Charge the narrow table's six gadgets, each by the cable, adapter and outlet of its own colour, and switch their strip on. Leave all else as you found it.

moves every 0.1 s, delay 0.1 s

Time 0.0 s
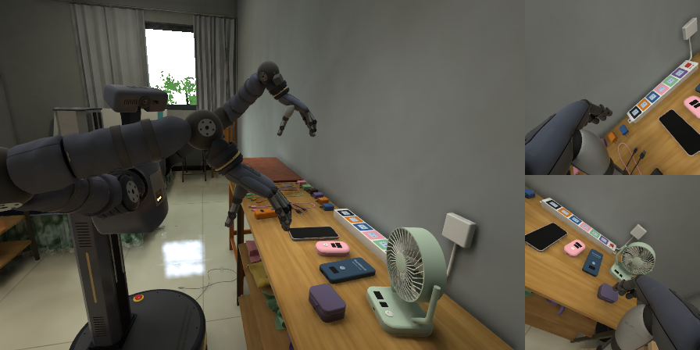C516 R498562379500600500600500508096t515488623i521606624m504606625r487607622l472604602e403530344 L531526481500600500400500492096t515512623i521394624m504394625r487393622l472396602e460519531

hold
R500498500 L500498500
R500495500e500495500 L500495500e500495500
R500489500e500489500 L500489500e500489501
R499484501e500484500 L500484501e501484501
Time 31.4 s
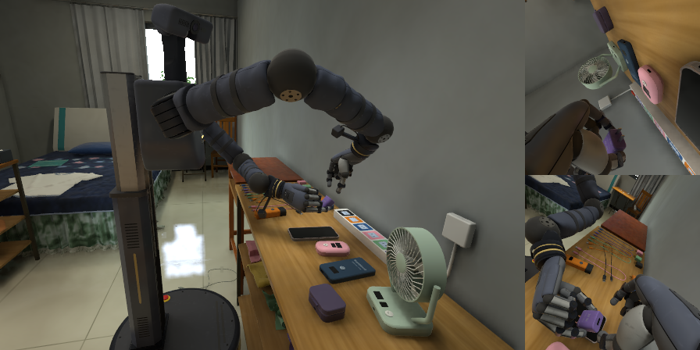C516 R558562445483598497480499598028t515517624i515577625m506544574r491540566l479539559e513488384 L551578443596517520480500598017t514475625i515431626m507455563r490457556l478459551e481568535

hold
R500500500
R497509499500500499500
R493520497500500498500
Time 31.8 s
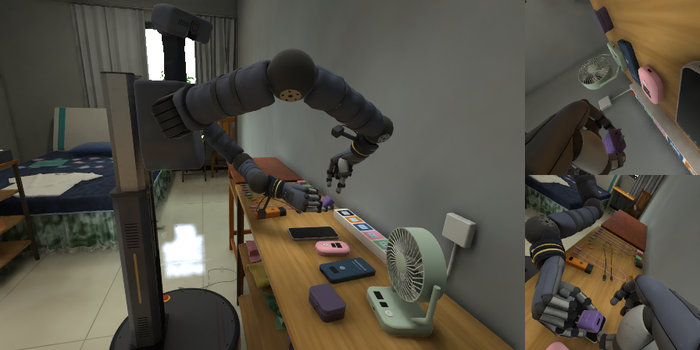C516 R558564445483599497480500598028t515517624i515577625m506544575r491540566l479539559e513488384 L551578443596517520480500598017t514475625i515431626m507455563r490457556l478459551e481568535

R492525497e500504498
R494523499e503501504
R497514500e503499505
R498506500e501498503
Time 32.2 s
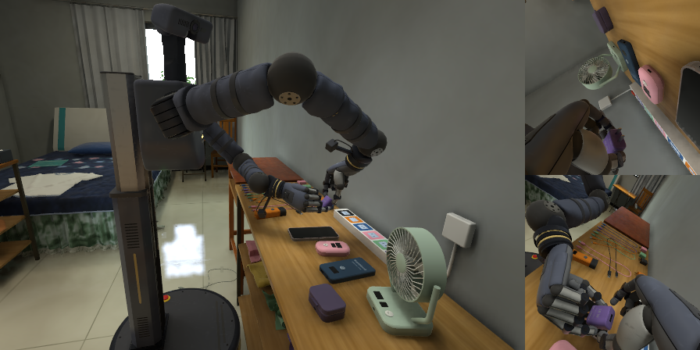C516 R556572444484599497480500598028t515517624i515577625m506544575r491540566l479539559e513489384 L551578443596517520480500598017t514475625i515431626m507455563r490457556l478459551e481568535

Re500500500
hold
hold
Rt500501501i500498500
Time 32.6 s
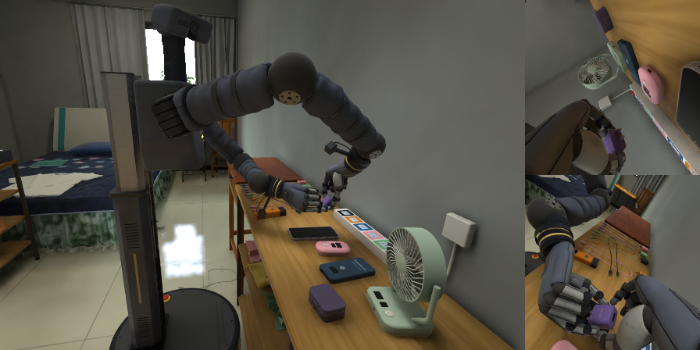C516 R555573444485599497480500598028t515517624i515577625m506544575r491540566l479539559e514489384 L551578443596517520480500598017t514475625i515431626m507455563r490457556l478459551e481568535

Rt500504501i500495500
Ri500495500
Rt500505500i500495500
Rt500505500i500495500
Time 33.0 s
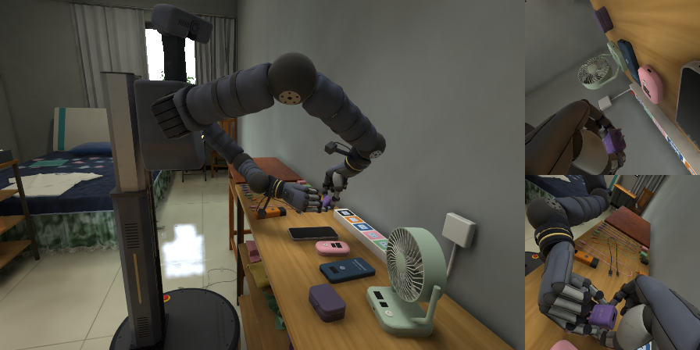C516 R555573444485599497480500598023t515520625i515572626m506544574r491540566l479539559e514489384 L551578443596517520480500598017t514475625i515431626m507455563r490457556l478459551e482568535

Rt500505500i500495500
Rt500505500i500497500
Rt500504499i500495499
Rt502524493i504475492m500500498r500500499l500501499
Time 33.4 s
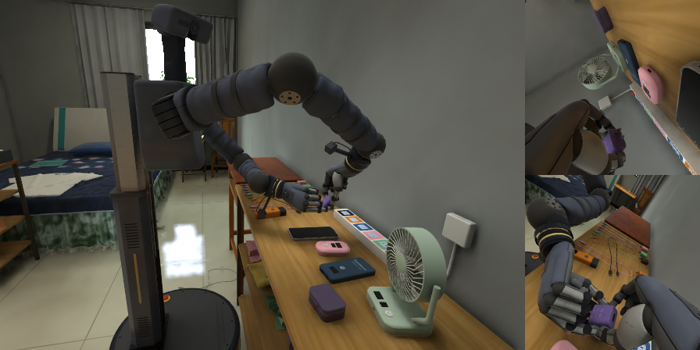C516 R555573444484599497480500598018t515524625i515570626m506544574r491540566l479539559e514489384 L551578443596517520480500598017t515475625i515431626m507455563r490457556l478459551e481568535

Rt504541481i507459480m500500497r500500497l501500497
Rt506550473i509452471m500500497
Rm500500497r500500497l501501497
Ri510451470m500500497r499500497l501500497
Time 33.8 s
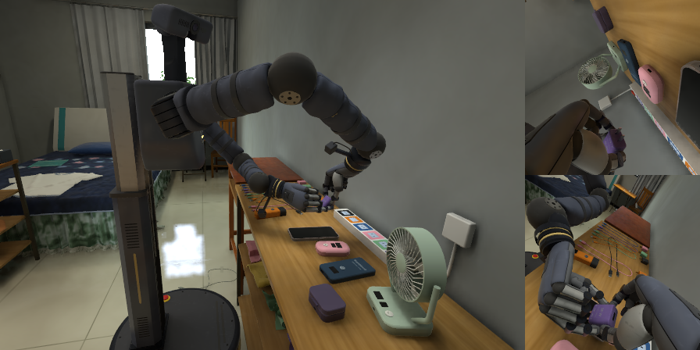C516 R555573444485599497480500598014t515527624i516569625m507544572r491540563l479539557e514489384 L551578443596517520480500598017t515476625i515432626m507455563r490457556l478459551e482568535

Ri510449470m500500497 Lt501487497i502512497
Rt507544475m500500497r500500497l500500498 Lt501484496i502513496
Lt501481495i502516495
Rt506543476i511447469m500500497r500501497l500501498 Lt502477494i503518494
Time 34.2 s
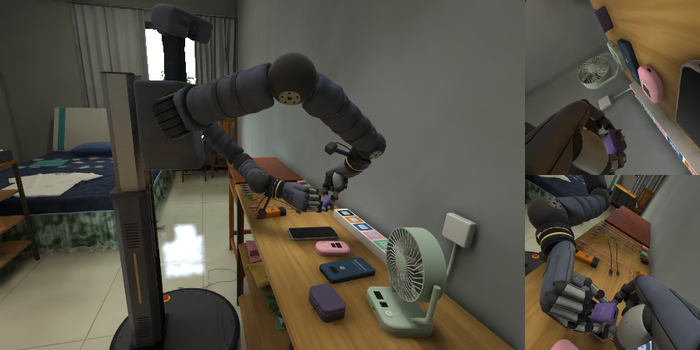C516 R555573444484599497480500598012t515530623i515572625m507544568r490540560l479539554e514489384 L551578444596517520479500598018t515477625i515433626m507455563r490457556l478459551e481568535

Lt501475492i503520493
Rm500500497 Lt502473492i504521493
Rm500500497r500501498l500501499
Lt502475493
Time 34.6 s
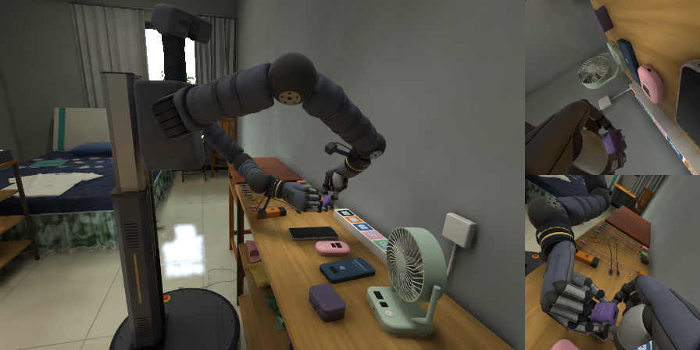C516 R555573444484599497480500598013t515530623i515572625m507544564r490541557l479540552e514489384 L551578444596517520479500598017t515476625i516433625m507455563r490457556l478459551e482568535

hold
Rm500501499r499502499l500501499
hold
hold
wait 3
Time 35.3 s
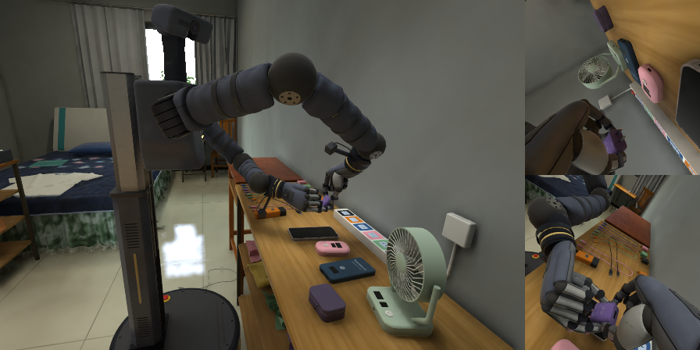C516 R555573444484599497480500598013t515530623i515572625m507545562r490543556l478542551e514489384 L551578444596517520479500598017t515476625i516433625m507455563r490457556l478459551e481568535

hold
hold
hold
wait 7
R502490501500500499500 Lt501483496i501514496
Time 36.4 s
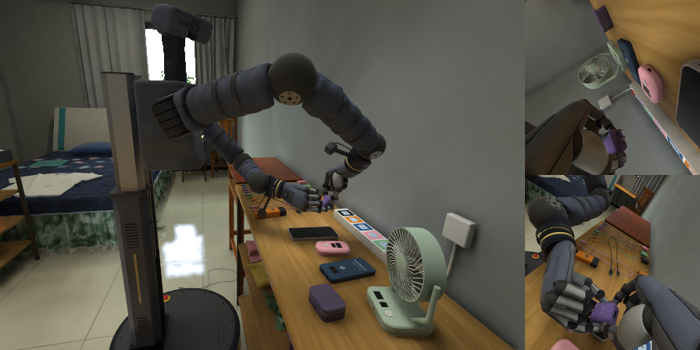C516 R555573444484599497480500598013t515530623i515572625m507545562r490543556l478542551e514489384 L551578444596517520479500598017t515476625i516433625m507455563r490457556l478459551e481568535

R505481499501500497500e495498493 Lt500496499i500503499
R513473493502500494500 Lt501501500i501499500
R521469485502500490500 Lt503503500i501498500
R527476477502500488500t505541478i511445469 Lt502507500i501495500m500501502r500501501l500501501
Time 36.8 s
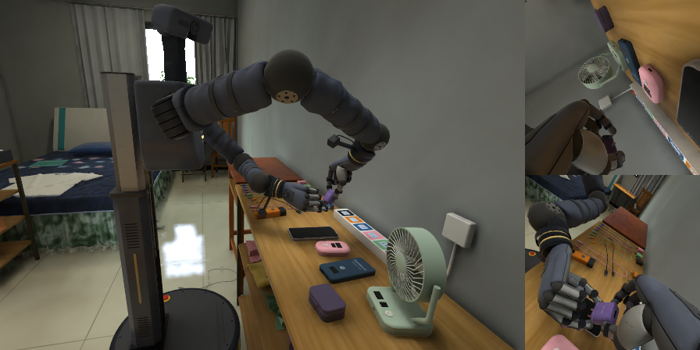C516 R559566442490600499480500598012t515531623i514573625m507545562r490543556l478542551e512489382 L551578443596517520480500598016t514475624i516433625m507455563r490457556l478459551e482568535

R530490474502499488500 Lt500508500i499492500m500501505r500501502l501502503
R530509474502499488500 Lt500505500i499493500m500502507r500501505l501502505
R526525478502500488500e502510498 Lm500501507r500501504
R519529483502500490500e504505503 Lm500500506r500501506
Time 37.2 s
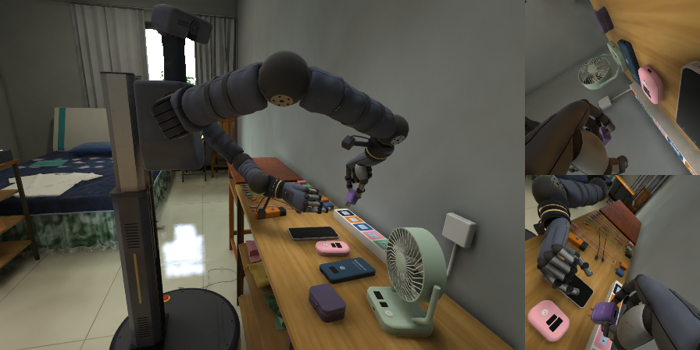C516 R574566430510599502479500598012t515531623i515573625m507545562r490543556l478542551e510491378 L551578443596517520480500598028t515483625i515424625m507457570r490458560l479461555e482568535

R512523490502500492500e505500506 Lr500501505l500500502
R506513495501500495500e503499504 L499500501m500500503r500501505
Lt500499500r500500502l500500502
Lr500500502
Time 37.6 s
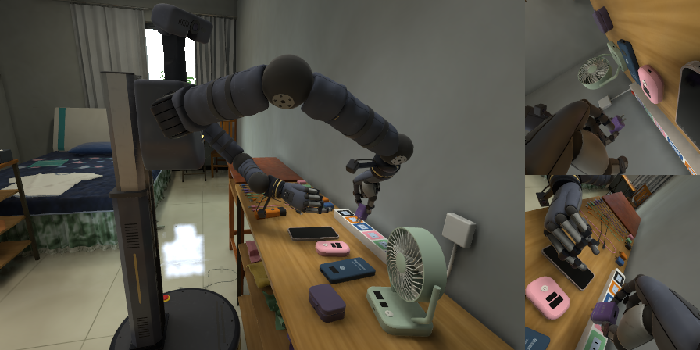C516 R577573428518598504479500598012t515531623i515573625m507545562r490543556l478542551e511491379 L551578443596517520480500598028t515483625i515424625m507457574r490460565l478461558e481568535

Lr500500501l500500502
hold
hold
hold
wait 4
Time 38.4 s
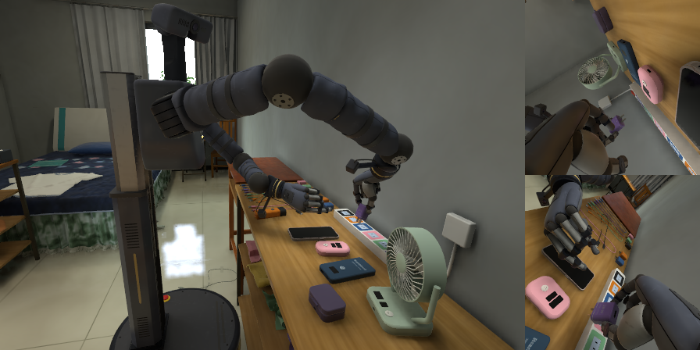C516 R577573428518598504479500598012t515531623i515573625m507545562r490543556l478542551e511491379 L551578443596517520480500598027t515483625i515424625m507457574r490460566l478461559e481568535

hold
hold
hold
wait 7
L490498498
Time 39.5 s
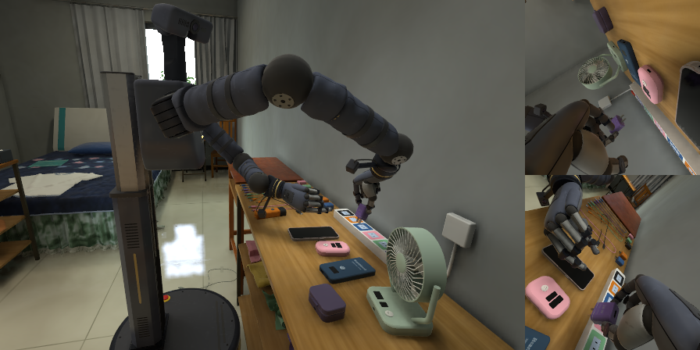C516 R577573428518598504479500598012t515531623i515573625m507545562r490543556l478542551e511491379 L551578443596517520480500598027t515483625i515424625m507457574r490460566l478461559e481568535

L481496499
L480495511498499505500
R496499499 L486494527496498511500
R484498492500500498500e484499480 L498495541495498515500e502496536
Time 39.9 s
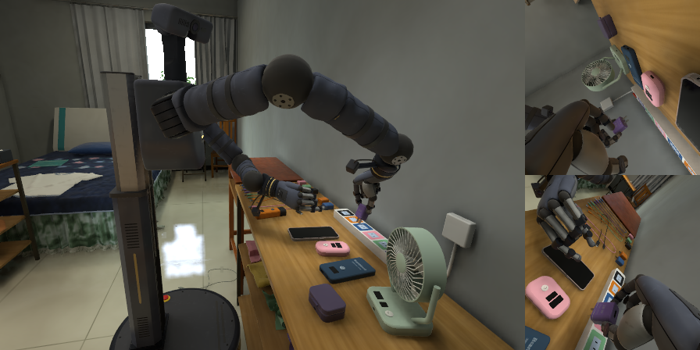C516 R577573427518598504479500598012t515531623i515573625m507545562r490543556l478542551e511491379 L545577445596520520479500598027t515483625i515424625m507457574r490460566l478461559e480570537

R469496484500500496500e469499464 L508496548494498517500e505490542
R458493477501499494500t504540479i511445468e456498455 L512496550494497518500e504487543
R452492474502499493500e448501454 L512495550494496518500e502485541
R449492474502499493500 L512496550495496518500e501482540
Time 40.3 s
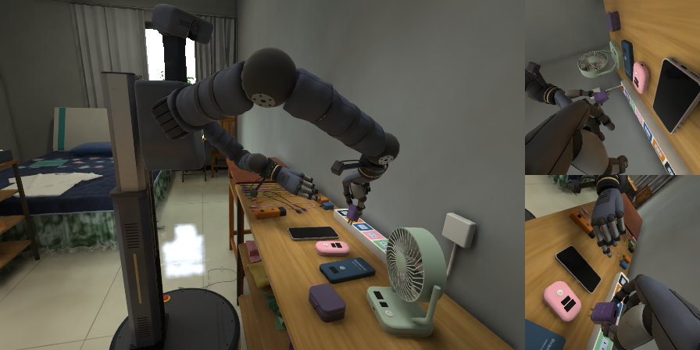C516 R564571420525597505478500598012t515531623i515573624m507545562r490543556l478542551e493490361 L547576466586547520475503597027t515483625i515424625m507457574r490460566l478461559e480565558

R451493476501499494500 L512497549495496517500e500481537
R461495482501500496500 L511497539496496514500
R471497486501500497500 L508498528497497510500
R477498487500499498500 L507499523498498508500
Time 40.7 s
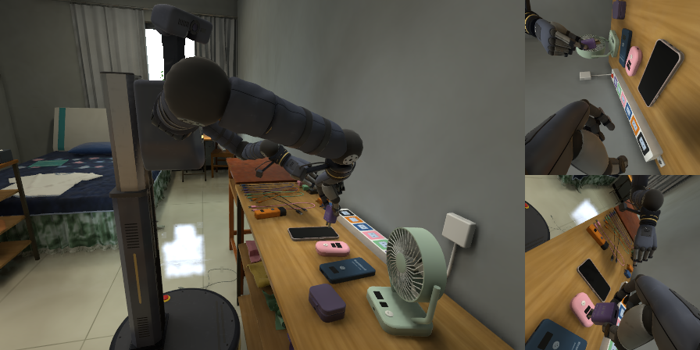C516 R546568411533594508478500598012t513531623i515573624m507545562r490543556l478542551e469506347 L551575485572566521469504595027t515483625i515424625m507457574r490460566l478461559e480558571

R478498489500499498500 L507499523498498508500
R474497485501499496500 L508499530498497511500
R467496476501500494500t508540479 L511499542497496515500
R485499478500500494500 L512497544496495515500
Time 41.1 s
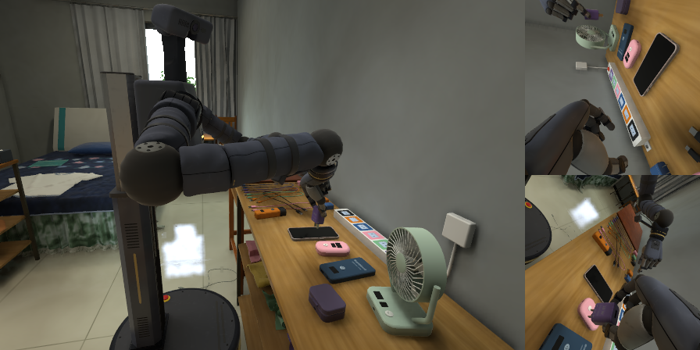C516 R537567407538592510476499597012t513531623i515573624m507545562r490543556l478542551e458531346 L553575494563575521466503594027t515483625i515424625m507457574r490460566l478461559e479554576

R521504490500500497500 L509497537497496513500
R541506500500500499500 L507500524498497509500
R537506502
R527504502500500499500
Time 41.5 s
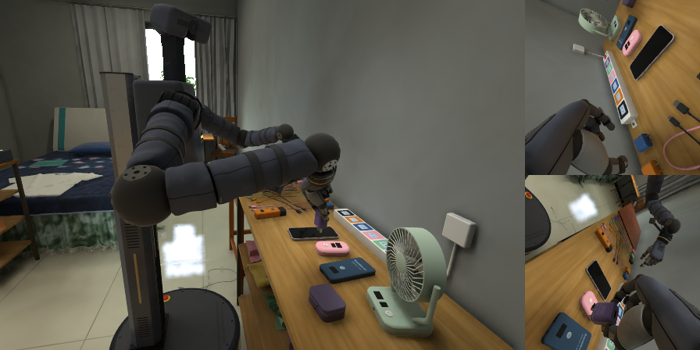C516 R542567402544589511476500597013t515531623i515573624m507545562r490543556l478542551e457535347 L556575510547586520460500592027t515483625i515424625m507457574r490460566l478461559e478548584

R522502501e521481500
R523502500500501499500e520501505 L498499500
R529503502500501499500e525526514
R534505504500500499500e530540522
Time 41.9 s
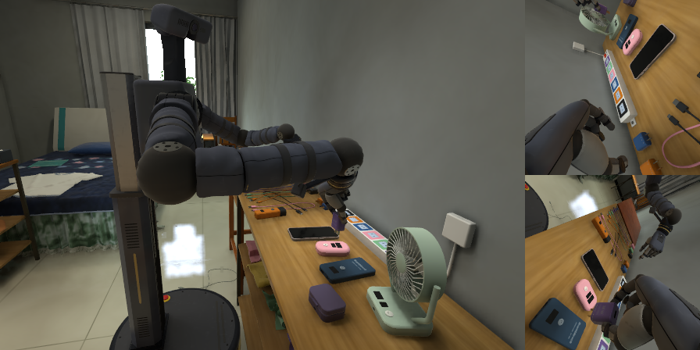C516 R554569403545589511477500597013t515531623i515573624m507545562r490543556l478542551e470532350 L556575510546586520460500592027t515483625i515424625m507457574r490460566l478461559e478548584

R537505505e534536526
R543505506500500499500
R550505507500500498500
R554506508500500498500
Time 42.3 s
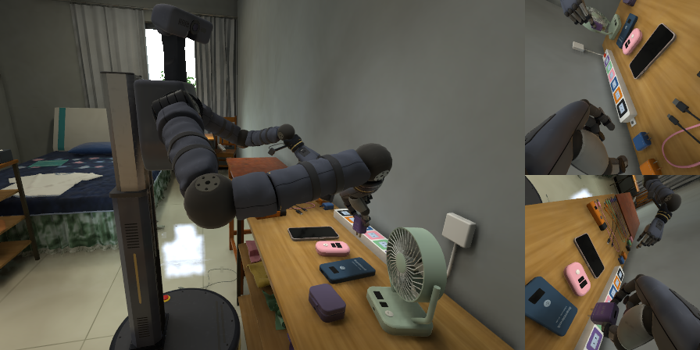C516 R571572405546588512476500597013t515531623i515573624m507545562r490543556l478542551e487544363 L556575510546586520460500592027t515483625i515424625m507457574r490460566l478461559e478548584

R554507507500500498500
R552508506500500498500
R547512506500501498500
R529520504500501498500
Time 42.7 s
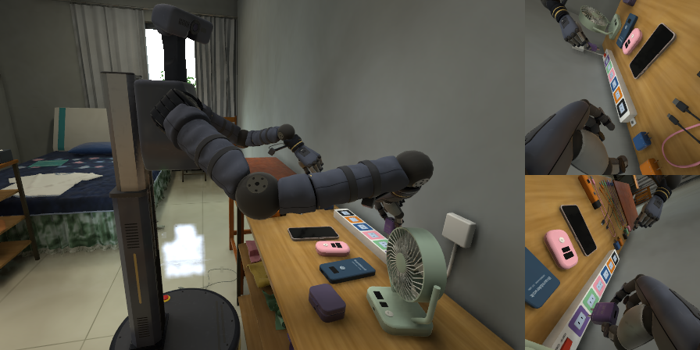C516 R594576409547587512475500597013t515531623i515573624m507545562r490543556l478542551e506543380 L557575510546586520460500592027t515483625i515424625m507457574r490460566l478461559e478548584

R512528501
R502527498
R500520498
R500510499
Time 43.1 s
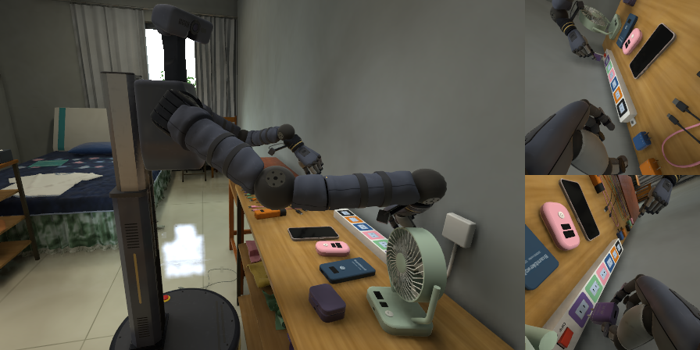C516 R599586410548587512476500597013t515531623i515573624m507545562r490543556l478542551e508545385 L557575510546586520460500592027t515483625i515424625m507457574r490460566l478461559e478548584

R499504500
hold
hold
hold
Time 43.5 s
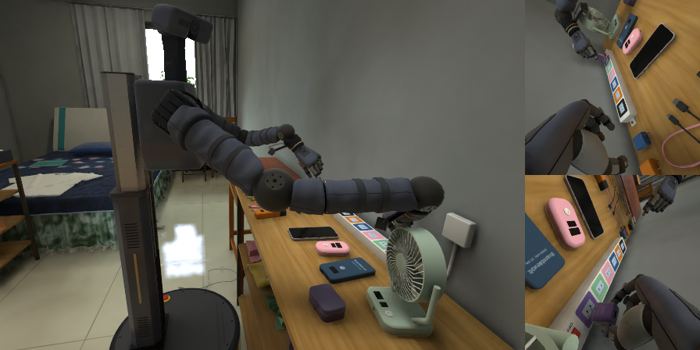C516 R599588410548587512476500597013t515531623i515573624m507545562r490543556l478542551e508546385 L557575510546586520460500592027t515483625i515424625m507457574r490460566l478461559e478548584

hold
R499503502500501499500
R498506504500502498500
R498506504
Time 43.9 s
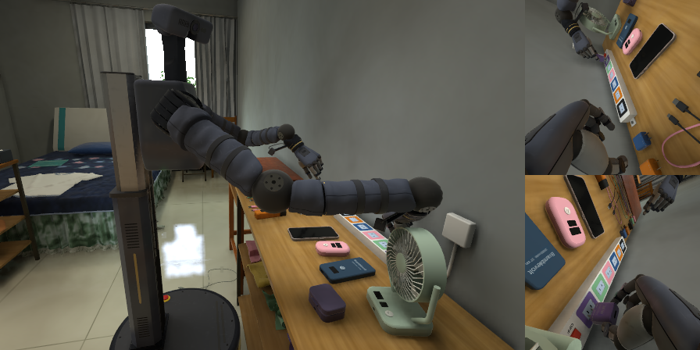C516 R599589410550586511478500597013t515531623i515573624m507545562r490543556l478542551e506547384 L557575510546586520460500592027t515483625i515424625m507457574r490460566l478461559e478548584

R499504502
R500504500
R500504499
R501504497
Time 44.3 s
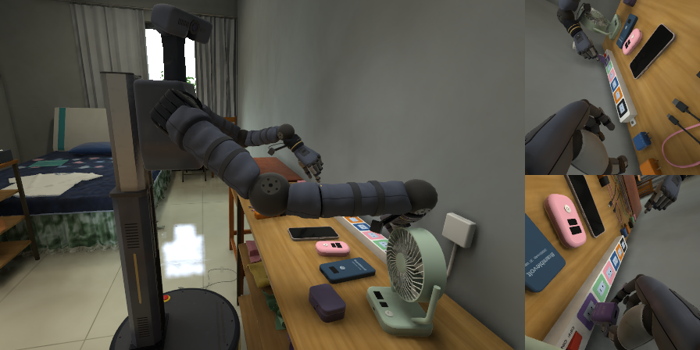C516 R599590411550586511478500598013t515531623i515573624m507545562r490543556l478542551e506548384 L556575510546586520460500592027t515483625i515424625m507457574r490460566l478461559e478548584

R501504496
R501504496
hold
R500504499
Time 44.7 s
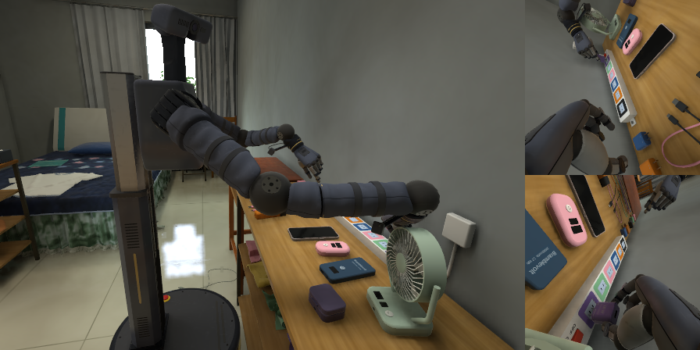C516 R599590410550586512478500598012t515531623i514573624m507545562r490543556l478542551e506548384 L556575510546586520460500592027t515483625i515424625m507457574r490460566l478461559e478548584

R499505501
R499506501
R500507501
hold
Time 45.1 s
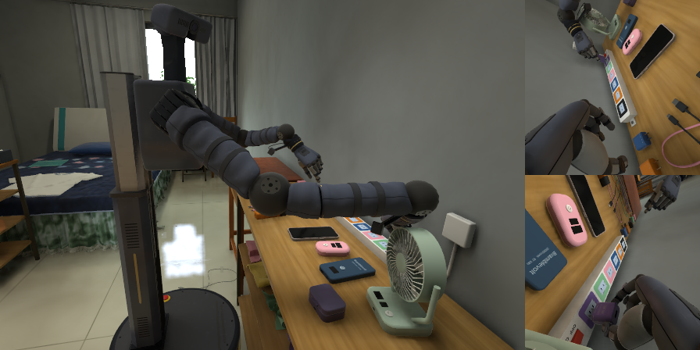C516 R599590410551585511478500598012t514531623i514573624m507545562r490543556l478542551e506548384 L556575510546586520460500592027t515483625i515424625m507457574r490460566l478461559e478548584

hold
R500507500
hold
hold
R500501499500500501500
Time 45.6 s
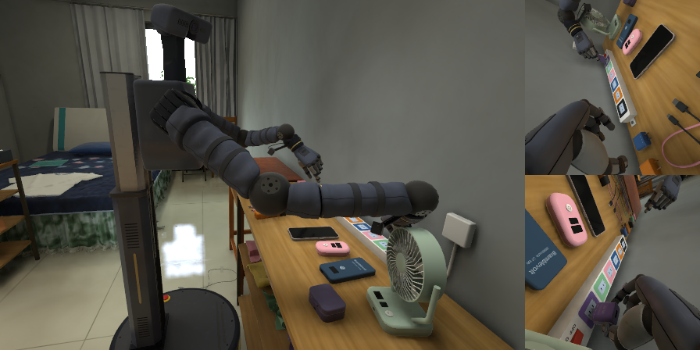C516 R599590410551585511478500598012t514531623i514573624m507545562r490543556l478542551e506548384 L556575510546586520460500592027t515483625i515424625m507457574r490460566l478461559e478548584

R500496498
R500496498
R500497499500501500500
hold
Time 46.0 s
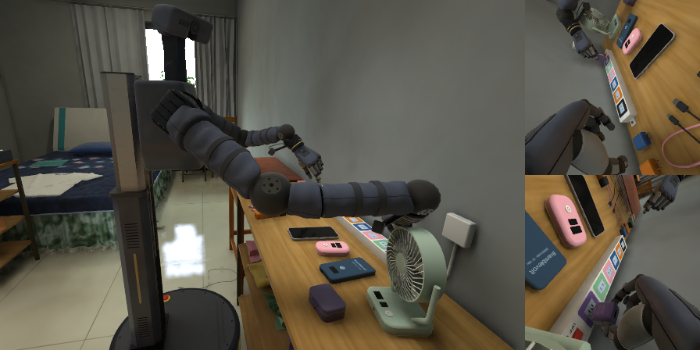C516 R599589409550586511478500598012t515531623i515573624m507545562r490543556l478542551e506548384 L557575510546586520460500592027t515483625i515424625m507457574r490460566l478461559e478548584

hold
R500500502500499499500
R500502504
R500503503501499499500
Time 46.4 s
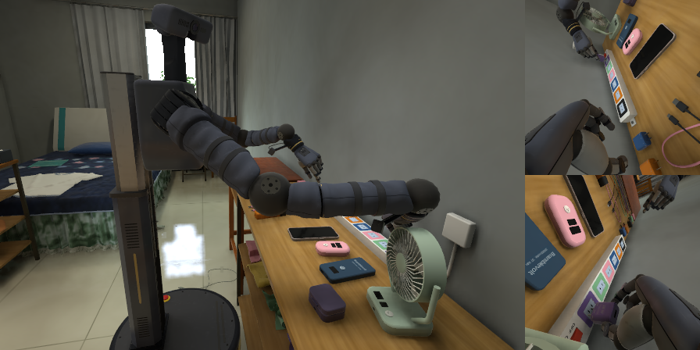C516 R599589410551586511479500598012t515531623i515573624m507545562r490543556l478542551e506548383 L557575510546586520460500592027t515483625i515424625m507457574r490460566l478461559e478548584

R500504501
R500503500500500500500
R500502499
R500503498
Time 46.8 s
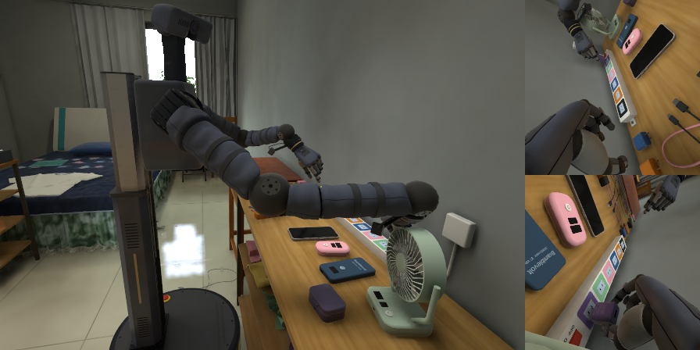C516 R599590410551585512478499598012t515531623i515573624m507545562r490543556l478542551e506548384 L556575510546586520460500592027t515483625i515424625m507457574r490460566l478461559e478548584

R500503496
R500502496
R501502497
R501503499
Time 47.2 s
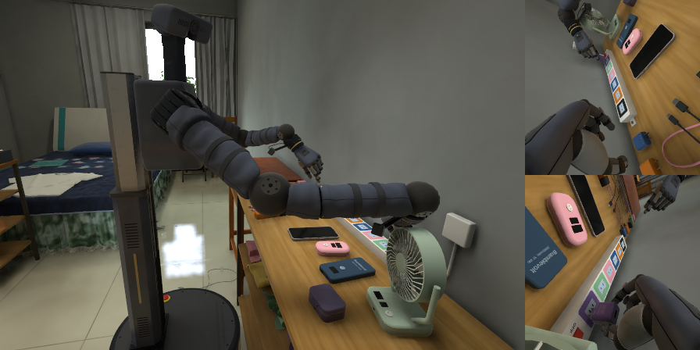C516 R599590409551585512478499598012t515531623i514573624m507545562r490543556l478542551e506548384 L556575510546586520460500592027t515483625i515424625m507457574r490460566l478461559e478548584

R500504502
R499505502
R499506501
hold
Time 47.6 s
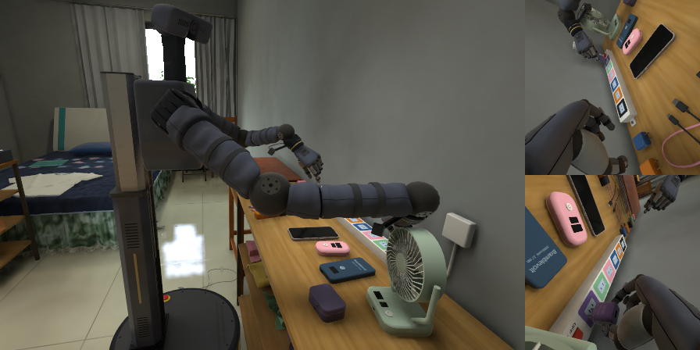C516 R599590410552585512478499598012t514532623i514573624m507545562r490543556l478542551e506548384 L556575510546586520460500592027t515483625i515424625m507457574r490460566l478461559e478548584

R500506500
hold
hold
R499501500500501501500
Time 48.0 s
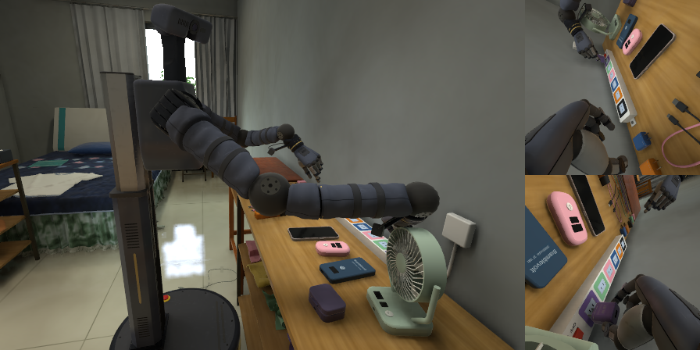C516 R599590410552585512478499598012t514532623i514573624m507545562r490543556l478542551e506548384 L556575510546586520460500592027t515483625i515424625m507457574r490460566l478461559e478548584

R498496500501502501500
R498495500
hold
hold
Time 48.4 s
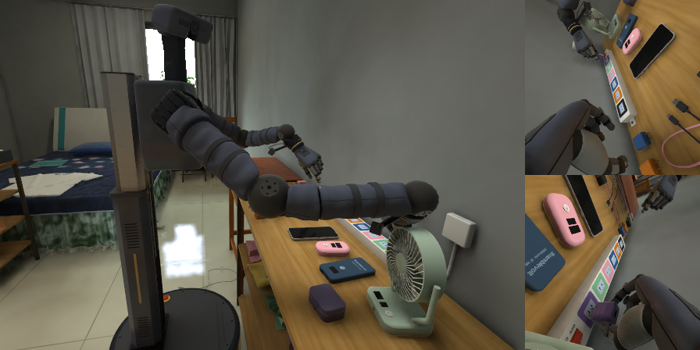C516 R599589410551585512480498598012t515532623i515573624m507545562r490543556l478542551e505549383 L557575510546586520460500592027t515483625i515424625m507457574r490460566l478461559e478548584

hold
R500501501500499500500
R499503502500498500500
R499504502
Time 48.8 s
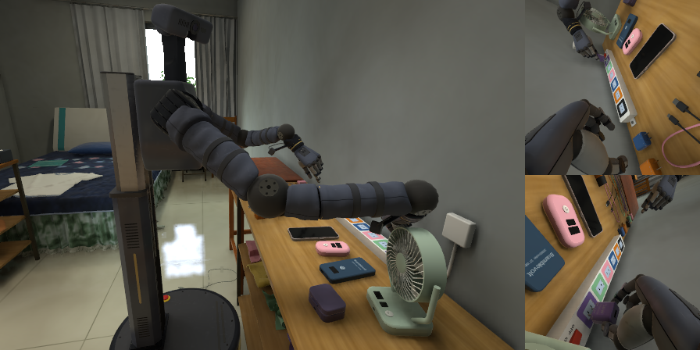C516 R599589410551585512479498598012t515532623i515573624m507545562r490543556l478542551e505548383 L557575510546586520460500592027t515483625i515424625m507457574r490460566l478461559e478548584

R499503501
R499502500
R500503498
R501503497
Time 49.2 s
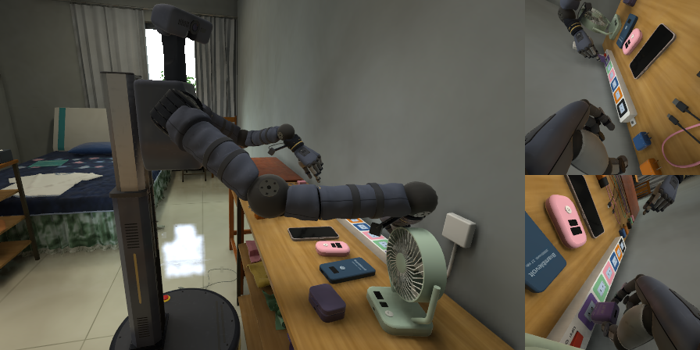C516 R598590410551585513478498598012t515532623i515574624m507545562r490543556l478542551e505549383 L556575510546586520460500592027t515483625i515424625m507457574r490460566l478461559e478548584

R501503496
R501503496499500500500
hold
R500503500
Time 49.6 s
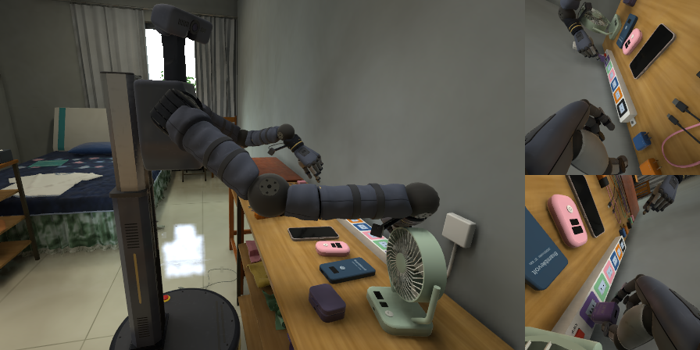C516 R599590409551585513478498598012t515532623i514574624m507545562r490543556l478542551e505548383 L556575510546586520460500592027t515483625i515424625m507457574r490460566l478461559e478548584

R500504501
R500505501
R499506501
hold
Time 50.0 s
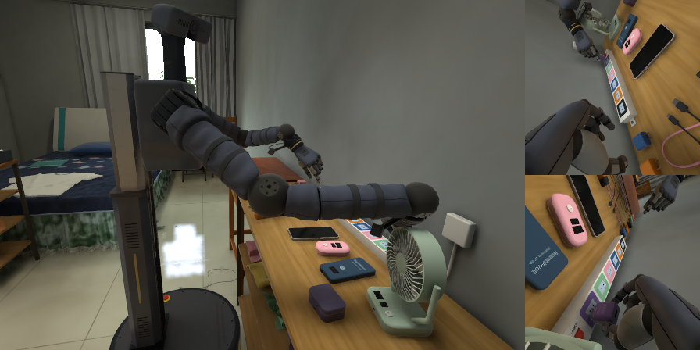C516 R599590409552585513478499598012t514532623i514574624m507545562r490543556l478542551e505549383 L556575510546586520460500592027t515483625i515424625m507457574r490460566l478461559e478548584

R500506500
hold
hold
R500501501
